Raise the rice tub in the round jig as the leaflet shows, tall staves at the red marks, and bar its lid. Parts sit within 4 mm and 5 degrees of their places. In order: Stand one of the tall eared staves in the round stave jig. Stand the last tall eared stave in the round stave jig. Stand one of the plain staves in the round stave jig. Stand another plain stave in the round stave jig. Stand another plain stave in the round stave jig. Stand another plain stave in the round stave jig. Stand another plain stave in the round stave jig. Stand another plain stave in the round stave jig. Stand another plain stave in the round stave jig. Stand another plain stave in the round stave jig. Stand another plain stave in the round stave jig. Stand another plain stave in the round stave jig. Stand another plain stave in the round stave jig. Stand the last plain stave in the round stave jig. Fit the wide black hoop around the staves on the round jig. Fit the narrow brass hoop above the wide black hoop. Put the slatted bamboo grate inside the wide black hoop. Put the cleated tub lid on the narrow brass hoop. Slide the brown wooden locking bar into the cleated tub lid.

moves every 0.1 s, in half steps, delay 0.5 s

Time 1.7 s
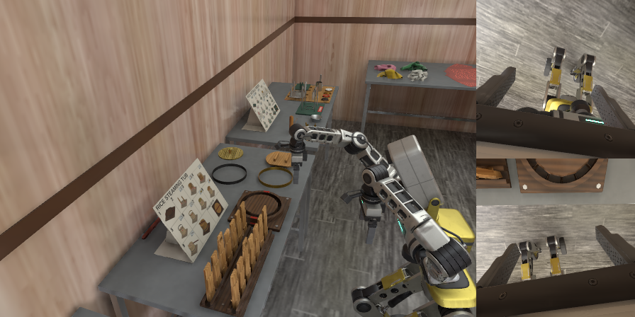C529 R555716593500600500514500599110e622684607 L596702484500600501513499599110e628675425

hold
R500496500 L500496500
R500486500e500486500 L500486500e500486500
R500474500e501472502 L500474500e500472500
R500462500e500460500 L500462500e500460500
R500452500e499458496 L500452500e501456502
R500448500e498456494 L500448500e499456504
R500454500e499458498 L500454500e499458502
R500458500e500458500 L500460500e500458500
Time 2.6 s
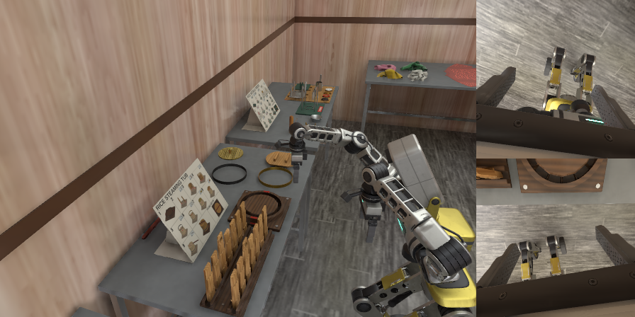C529 R555713593500600500514500599110e622681606 L596699484500600501514499599110e628672425

R500460500e500458500 L500460500e500458500
R500460500e500460500 L500458500e500460500
R500458500e500460500 L500458500e500460500
R500458500e500460500 L500460500e500460500
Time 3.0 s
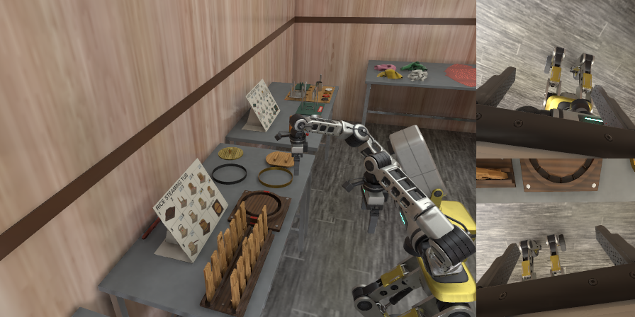C529 R555703593500600500514500599110e622672606 L596689484500600501514499599110e628662425

R500460500e500460500 L500460500e500460500
R500460500e500460500 L500460500e500460500
R500462500e500460500 L500462500e500460500
R500462500e501460502 L500462500e499460498
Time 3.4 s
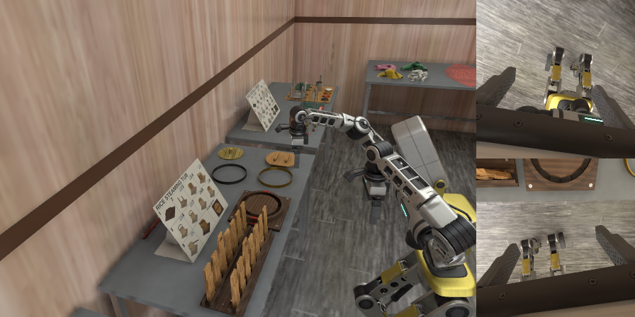C529 R555694593500600500514500599110e622663606 L596680484500600501514499599110e628654425

R500464500e501460502 L500462500e499460498
R500470500e502460506 L500470500e501462496
R500482500e502472506 L500482500e501472496
R500492500
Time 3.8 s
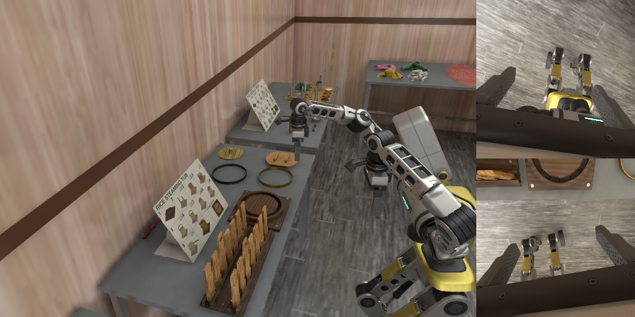C529 R555685593500600500514500599110e622654606 L596671484500600501514499599110e628645425

hold
hold
hold
L497524480502486499460e491524474
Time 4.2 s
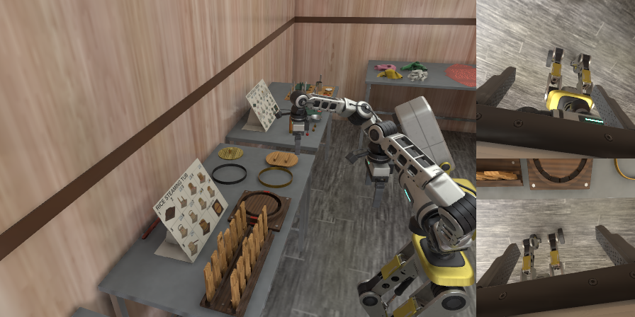C529 R555679593500600500514500599110e622647607 L597665484500600501514499599110e628637425

L488550458504470499460e492544448
L482568443506462500460e494560435
L484570442506460500464e499566436
L489558453504466501500e504556449
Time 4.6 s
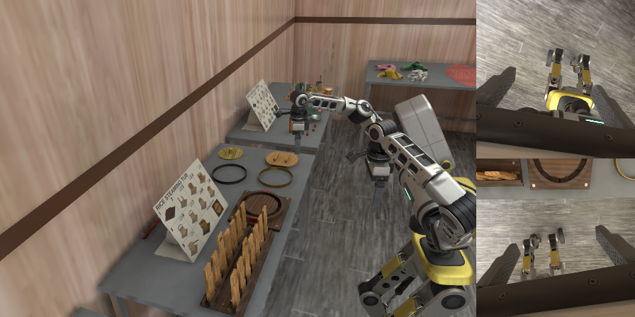C529 R555679593500600500514500599110e622647607 L596665484500600501513499599110e628637425

L490546463504472501500e508546460
L490548463507472502500e505556459
L488556456507468502500e508568456
L490552457507470502500
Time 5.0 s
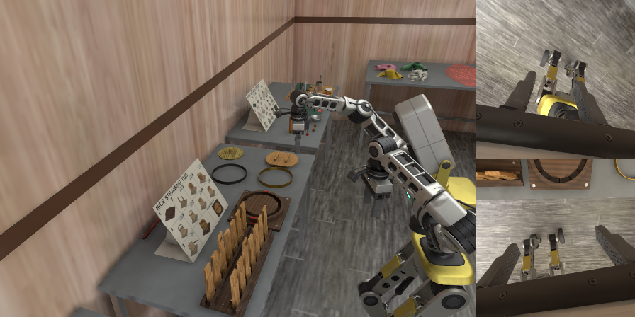C529 R555679593500600500514500599110e622646607 L593678473500600505488495599034e627649412

L492546463505474503500
L490548463505472505500
L488556458507468504500
L490554457507470504500
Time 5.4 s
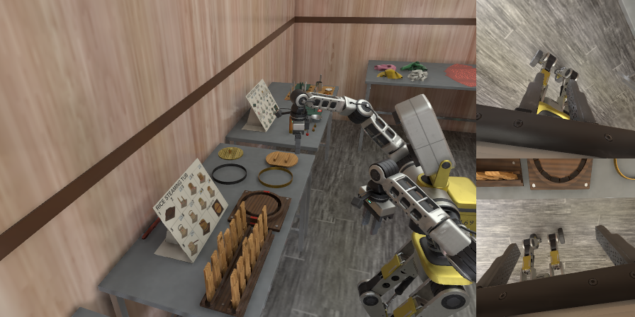C529 R555679593500600500514500599110e622647607 L591689465497600509466491594034e628661403

L492548463505472505500
L493548460504472505500
L492550457504470505500
L493548454505470505500
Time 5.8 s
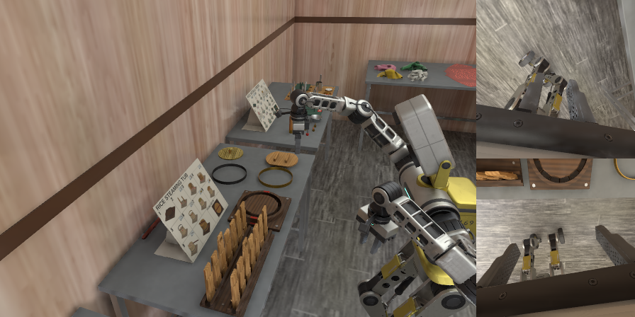C529 R555679593500600500514500599110e622647607 L589700456492599513447485584034e633675396

L497544453504470505500
L502536448501470504500e540556495
L507530444501470504500
L512524439501470504500
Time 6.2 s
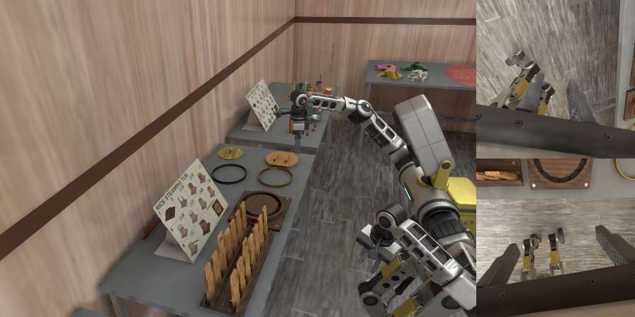C529 R555679593500600500514500599110e622647607 L587711447486598514431480570034e639689392

L515516436501470502500e545540504
L518508437500470500500e543524505
L521500442499472498500e538514504
L526492439499470498500e538506504
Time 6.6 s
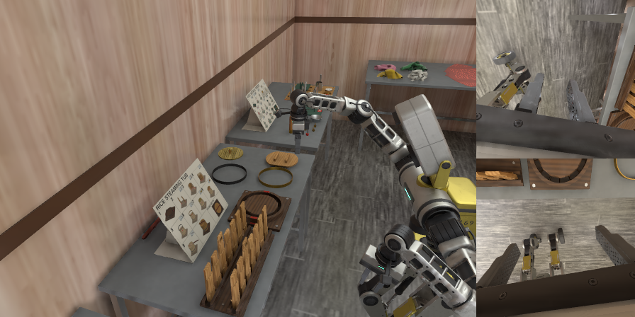C529 R555679593500600500514500599110e622647607 L587719436480597513418476552034e648702391

L531488433498468494500e540500501
L530488438498470494500e532494502
L527488447498474492500e525490499
L529486442497472490500e531474500
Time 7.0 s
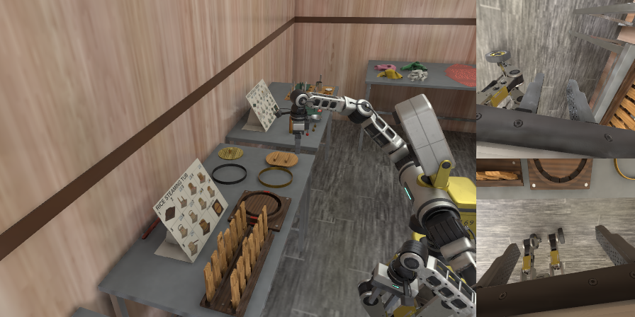C529 R555679593500600500514500599110e622646607 L591721423477597509409475533034e657709392

L535484434499468488500e535462500
L535486438499470488500e538456502
L529488446499474488500e525458501
L534484436500468485500e528450503
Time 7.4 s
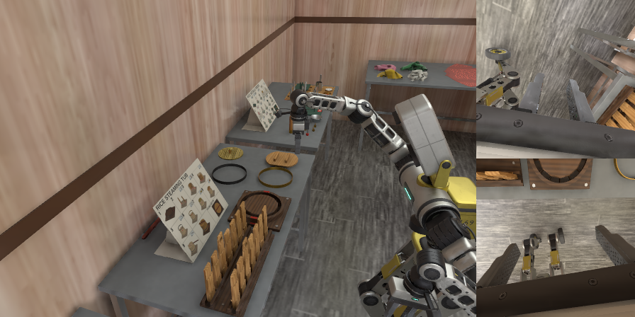C529 R555679593500600500514500599110e622647607 L597719410479598503403479512034e664708392

Re500500500 L542482422503460482500e529444506
L542480426504462484500e525448508
L533486441503470489500e514456506
L519492465500484494500
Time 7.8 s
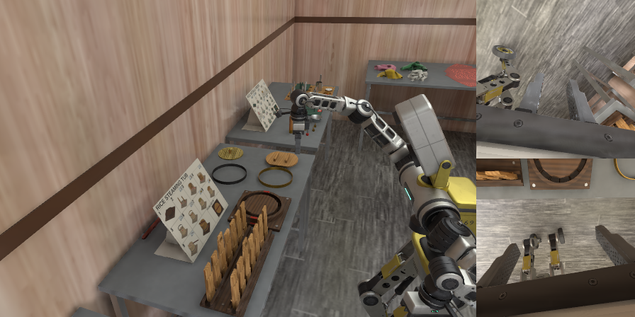C529 R555679593500600500514500599110e622646607 L604716397488599499401488491034e671699392

L507498488499494498500
hold
hold
hold
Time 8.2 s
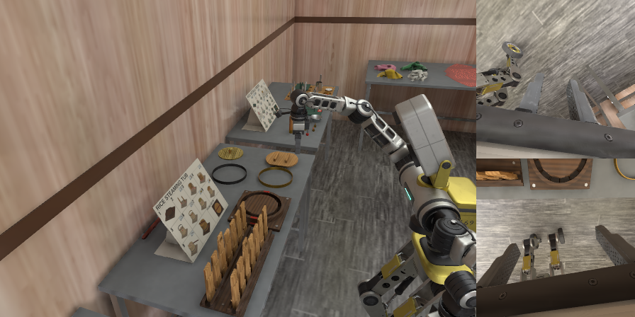C529 R555679593500600500514500599110e622646607 L612712382499600500406499465034e676689394

B500500499
B500500493
B500500480
B500500466
R501500504 L499498502 B500500453
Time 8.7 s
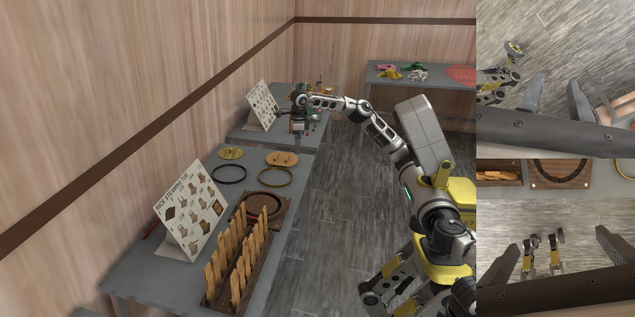C529 R555679593500600500514500599110e622646607 L613712380500600500407500463034e677688394

B500500442
L498500501 B500500433
L498500501 B500500427
B500500425
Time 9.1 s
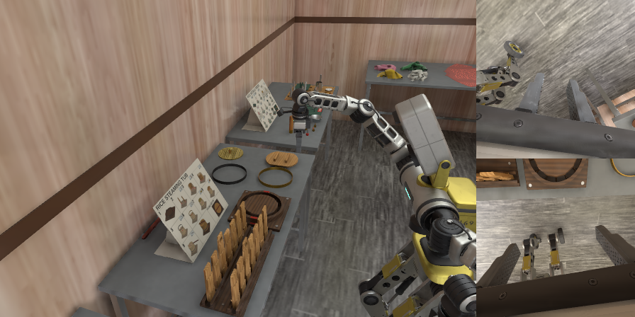C529 R559679600500600500519500598110e627646609 L606712384500600500405500468034e670688394

B500500426
L500500500 B500500429
B500500435
B500500443
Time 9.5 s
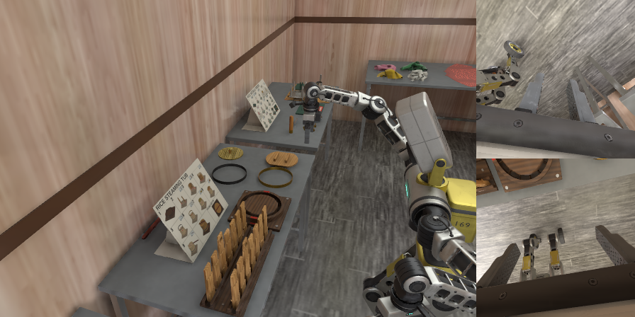C529 R577679621500600500538500593110e646646617 L581712400500600500401500486034e646688397

B500500455
L501500498 B500500468
B500500482
R498500499 L501500498 B503500493
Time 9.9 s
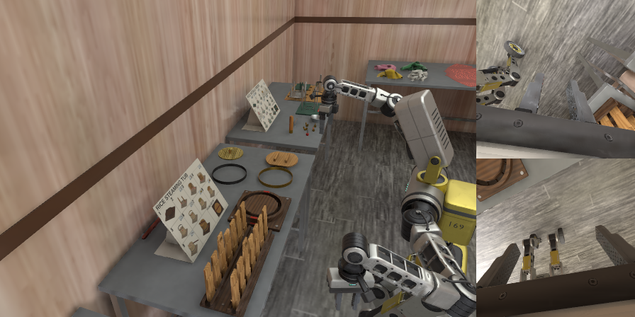C529 R601679639500600500556500583110e667646621 L558711422500600500400500508034e621688406

L501500498 B511500495
B524500491
B537499484
B549499479
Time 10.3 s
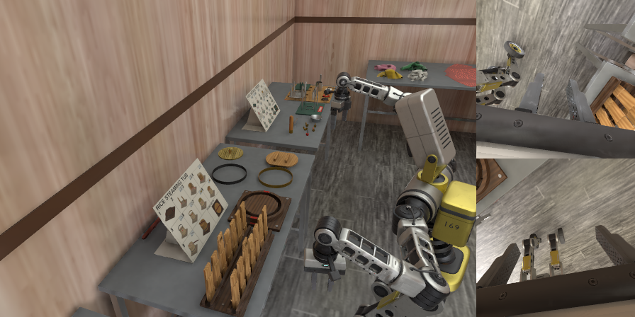C529 R614679646500600500565500576110e678646621 L549711435500600500402500518034e609688412

B557499475
L499502502 B562499474
B563498473
B562498474
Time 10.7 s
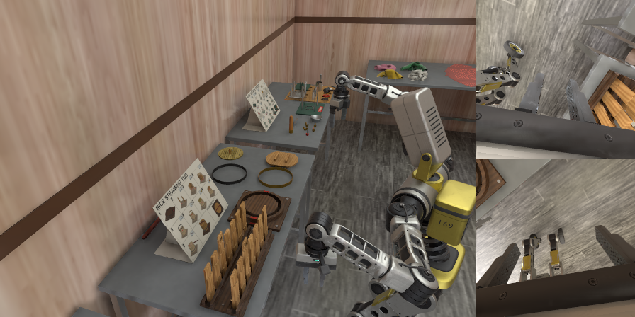C529 R611678653500600500567500575110e674646627 L540711444500600500402500521034e600688420

B557499475
B550499478
B540499483
L503498497 B528500489
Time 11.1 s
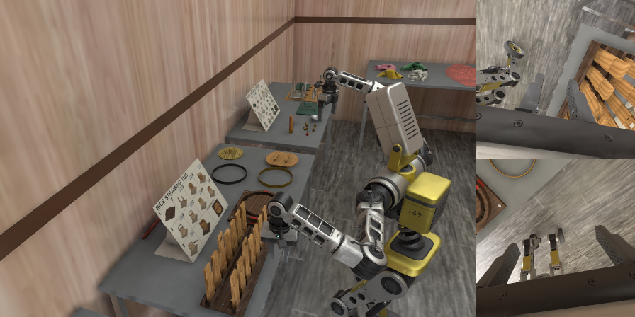C529 R602679675500600500572500569110e663646644 L516712472500600500404500528034e574688443

B514500494
hold
hold
hold
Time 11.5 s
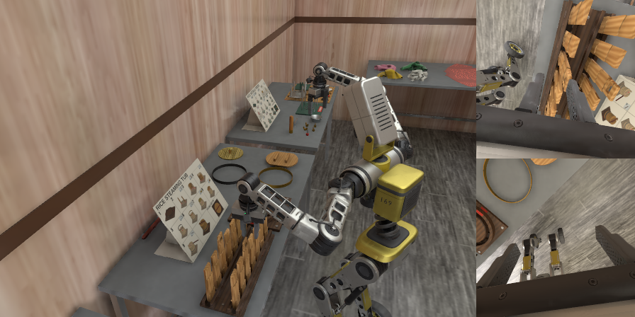C529 R596679695500600500577500564110e655646659 L496712498500600500406500534034e553688465

hold
hold
hold
L500504500
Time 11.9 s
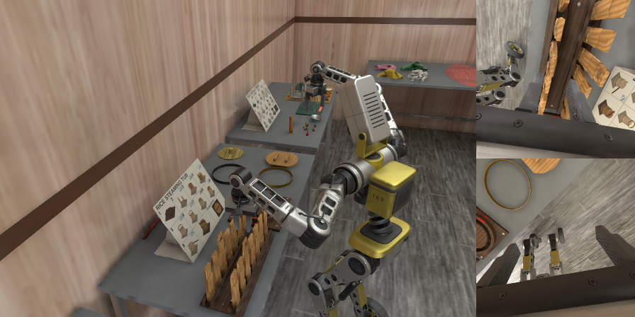C529 R595678697500600500577500564110e654646662 L494711501500600500406500535034e550688468

L502526499e519488493
L504548499e532474489
L504560499500498500500e535466490
L504562501e529468494
L502560499e518480497
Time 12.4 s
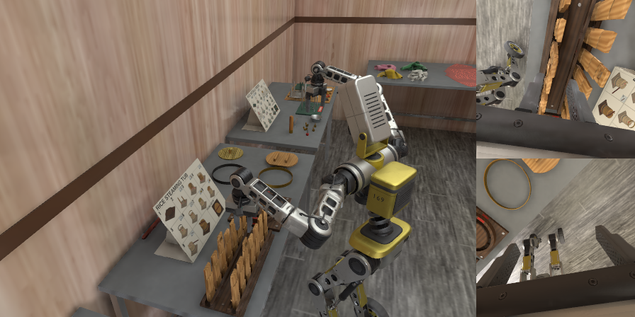C529 R595679697500600500577500564110e654646662 L494712501500600500406500535034e550688468

L502552499
L500534500
L500516500500500500466
hold
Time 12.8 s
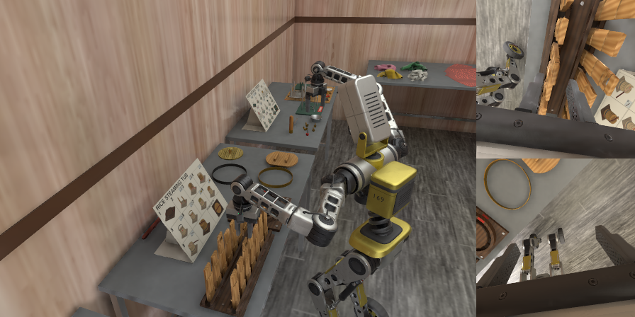C529 R595679698500600500577500563110e654646662 L494722501500600500406500534034e556682466

L500502500
hold
hold
hold
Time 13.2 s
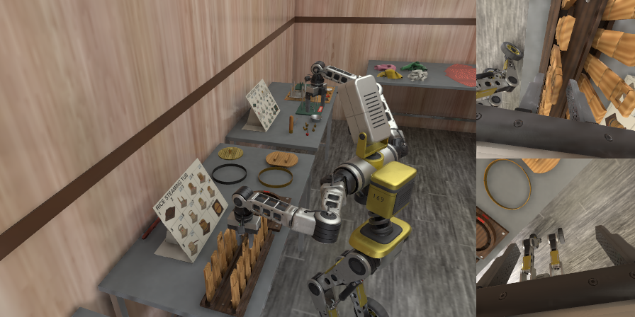C529 R595679698500600500577500564110e654646662 L495731501500600500406500534029e557681466

L500494500
L500466500
L494438502
L476442511
L456466521e453482524
L453488538
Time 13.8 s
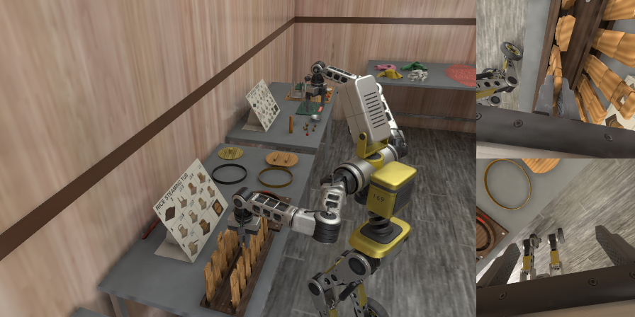C529 R595679698500600500577500564110e654646662 L495731501500600500406500534008e557681466

L466496557
L498498582501500502500
L527500605
L541500617
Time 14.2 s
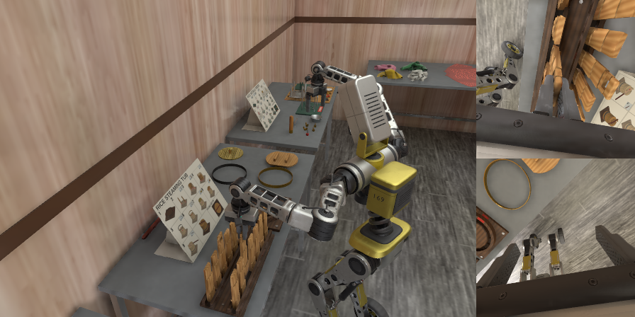C529 R595679698500600500577500563110e654646662 L490721503500600500406500534008e552678469

L544500621
L544500621
L544500621
L543500623
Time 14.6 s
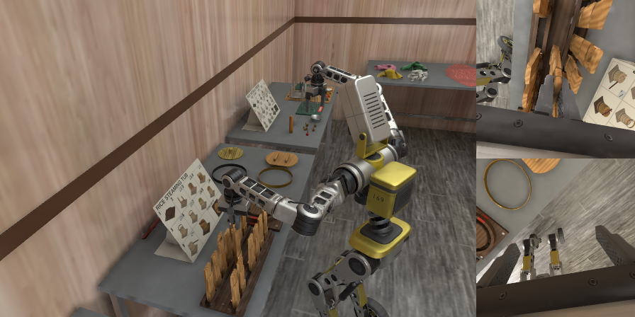C529 R595679697500600500577500564110e654647662 L489720520500600500406500534008e542679474

L543502623502498499500e415570603
Re502498499 L543502623502496499500e427550612
L543500623500488500500e441522614
L539498624501458502500e453502615
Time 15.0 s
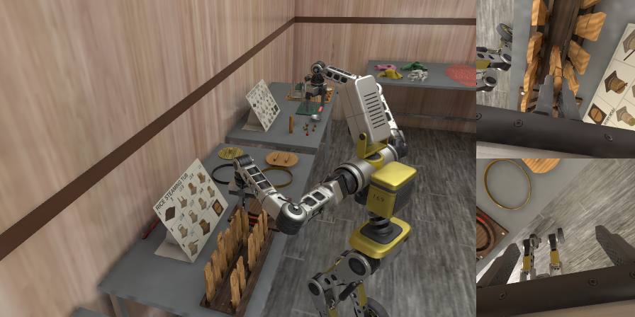C529 R595679698500600500577500564110e654647662 L498720546500600500406500535008e528686484

L535502625502424499500e465482612
Re500502500 L531504626502408499500e478460606
L531504626500404500500e489442601
L529504625501404502500e499448606
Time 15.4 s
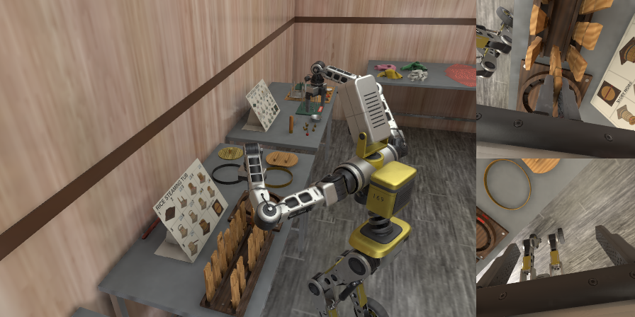C529 R595679698500600500577500563110e654646662 L507720572500600500405500531008e512697508

L529504625502404501500e508464610
L529504625502406499500e517480612
L529504617502410499500
L522504594502428499500
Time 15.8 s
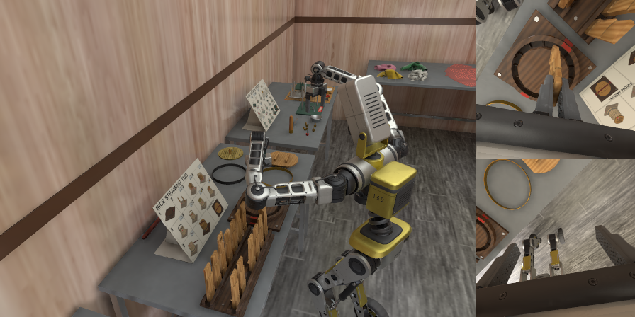C529 R595679698500600500577500564110e654646662 L515721599500600499405500470008e507689532

L516504564502450499500
L507504533502474499500
hold
hold
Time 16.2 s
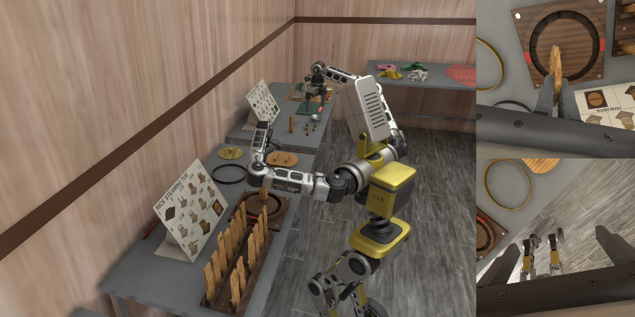C529 R595679698500600500577500564110e654646662 L521721625500600499445499417008e511683556

hold
hold
hold
hold
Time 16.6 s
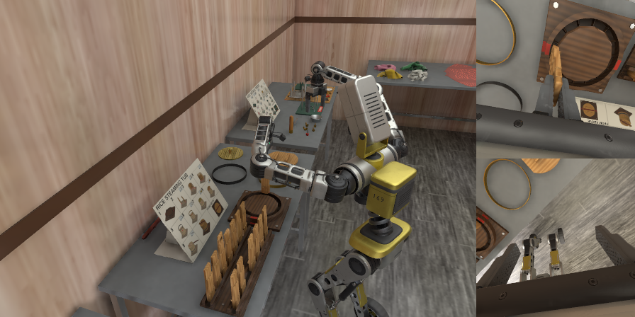C529 R595679698500600500577500564110e654646662 L523722634500600500466500406008e514683565

L504504499
L506508500500498500500
L504512501
L502512499
L500510500
L500510500
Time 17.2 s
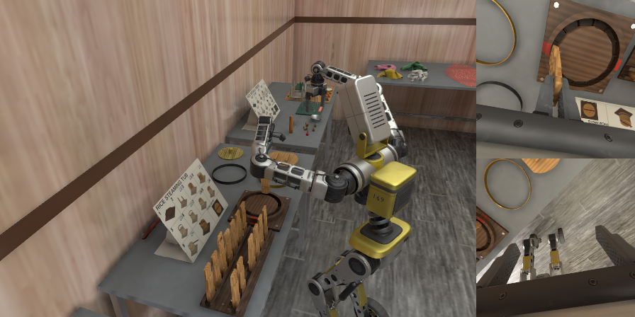C529 R595679698500600500577500564110e654646662 L523722634500600500465500406008e514683564

L500512500
L500512500
L500512500
L500512500
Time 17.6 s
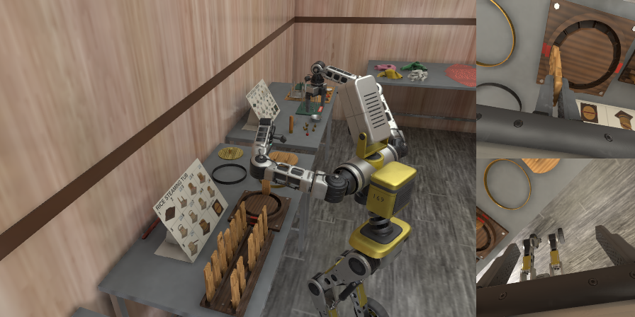C529 R595679698500600500577500564110e654646662 L524725634500600500466500406008e513684564

L500510500
L500510500
L500512500
L500510500
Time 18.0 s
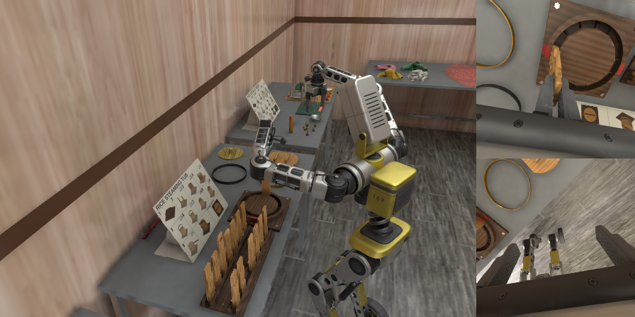C529 R595679698500600500577500564110e654646662 L524727634500600500466500406008e513685564

hold
hold
L500502500500500500526
hold
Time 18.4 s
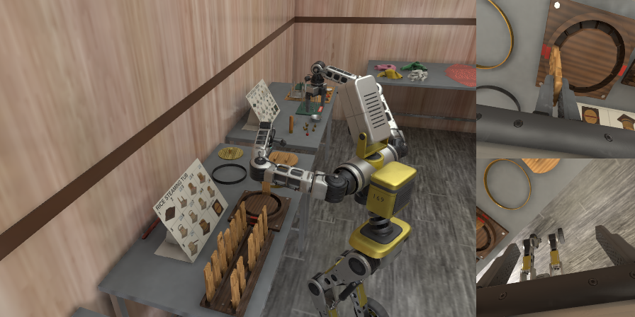C529 R595679698500600500577500564110e654646662 L524730634500600500466500406008e513687564

hold
hold
hold
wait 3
L500484500
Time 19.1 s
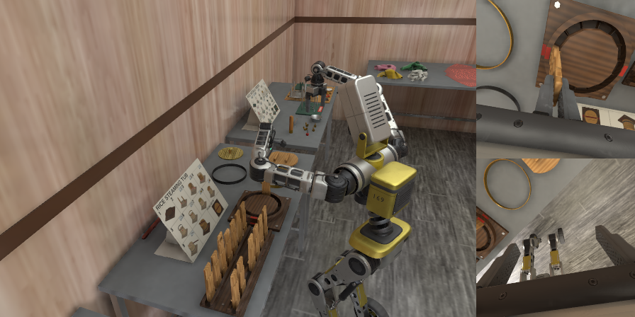C529 R595679698500600500577500564110e654646662 L524730634500600500466500406009e513687564

L500456500
L495438491500502500500
L489440474500508500500
L476460444500516500500e486468444
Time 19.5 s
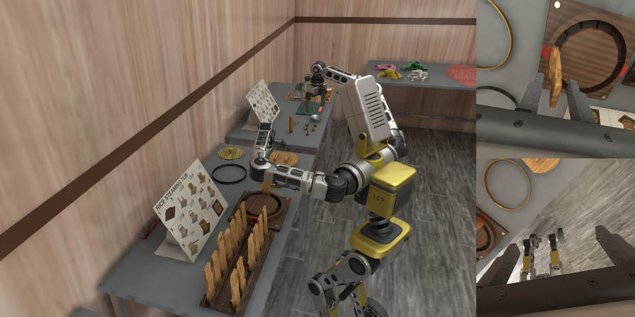C529 R595679698500600500577500564110e654646662 L524730634500600500466500406034e513687564

L463482413500530500500
L453496391500540500500
L451502383500544500500
L450502381500544500500
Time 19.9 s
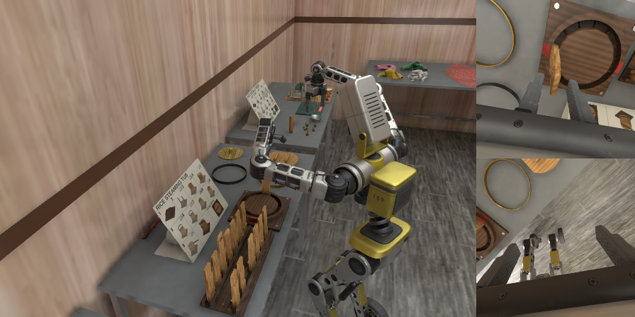C529 R595679698500600500577500564110e654646662 L524721632500600500465500406034e513682562

L451502379498544499500
L451504379498544499500
L452506381498544501500
L450506381498544501500
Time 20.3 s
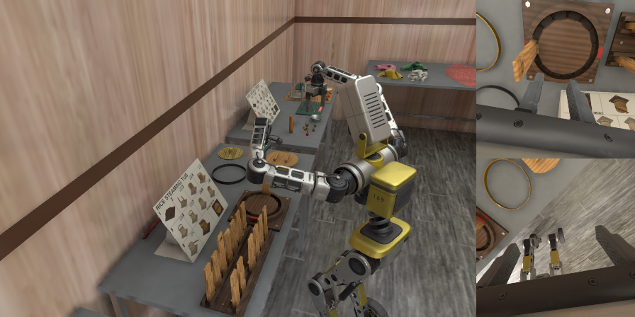C529 R595679698500600500577500564110e654646662 L515717613500600501444500417034e508682541

L452506381498544501500
L452504381500544500500
L452504381500546500500
L452504381498546499500
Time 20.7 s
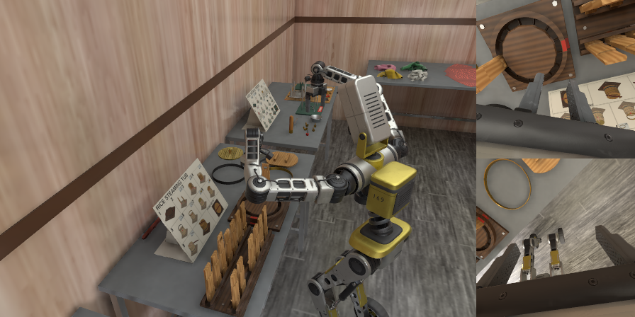C529 R595679698500600500577500564110e654647662 L505718588500600501420500439034e510687516

L450502381498544499500
L450500381498544501500
L450498381500546500500
L451498383500544500500
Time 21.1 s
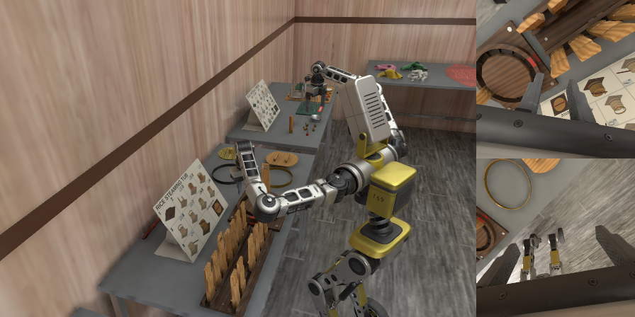C529 R595679698500600500577500564110e654647662 L494719562500600501405500468034e518691496

L451500385498544501500
L458500402498538501500
L469498428498528501500
L482498457499518502500
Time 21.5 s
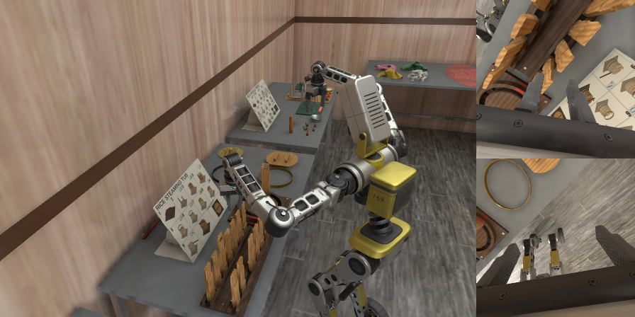C529 R595679698500600500577500564110e654646662 L483719536500600500400500500034e527694485

L491500482
L497500497500502500500
hold
hold
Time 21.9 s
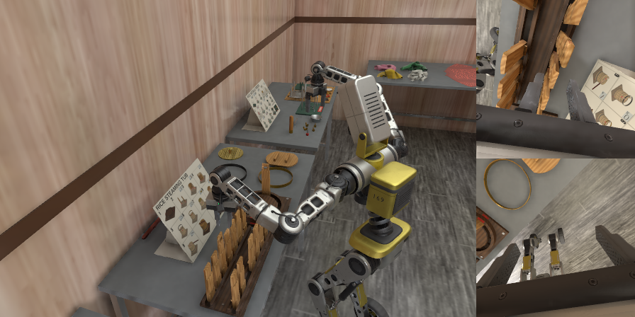C529 R595679698500600500577500564110e654646662 L474719513501600501404500529034e531694481

hold
L496524501
L494548500500498500500
L496556499
